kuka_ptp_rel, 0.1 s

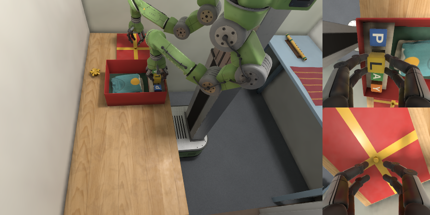R joints 30 -28 55 77 132 132 131, 370 -368 73, 0 0 -100, 86 -50 0, 32, tips 18 -24 147, 18 24 147, -18 24 147, -18 -24 147. L joints -39 -51 77 81 128 146 -17, 270 11 135, -11 -3 -99, 99 0 -11, 35, tips 18 25 146, 18 -25 146, -18 -25 146, -18 26 146. Torso joints 778. Base. Camera 399 689 894, -14 -52 -84, -99 11 10

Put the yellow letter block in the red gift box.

R: GRIP(32.0)
L: PTP_REL {A1 -0.07, A2 0.11, A3 -0.23, A4 -0.04, A5 0.14, A6 -0.22, A7 -0.04}
L: GRIP(19.8)
